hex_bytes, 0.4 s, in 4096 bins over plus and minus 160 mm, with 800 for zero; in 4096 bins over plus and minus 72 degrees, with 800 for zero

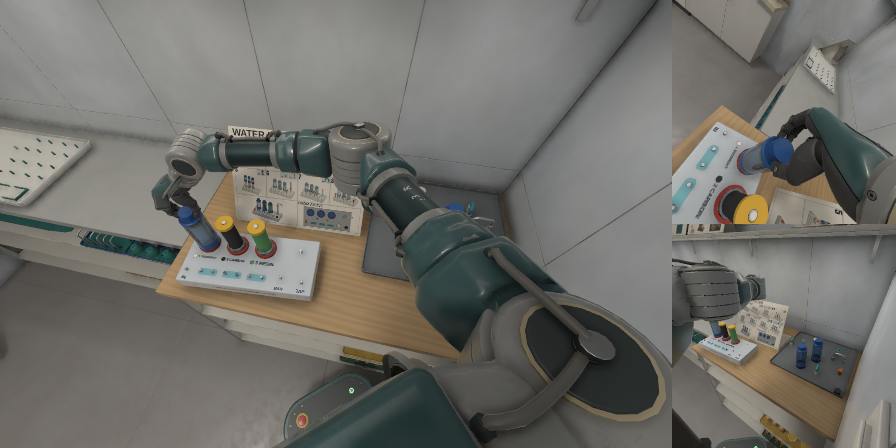R -376 533 395, 1 100 1, -98 0 18, 33, tips 14 22 124, 24 69 125, 7 70 124, -10 40 60, -21 40 54. Base. Head -27 56. Camera 738, 0 83 56, 100 0 0

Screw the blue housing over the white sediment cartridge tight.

7FB80C7FD80B803BF1CF78008008008008008008008008008018067F07FE8087EF800800800800800
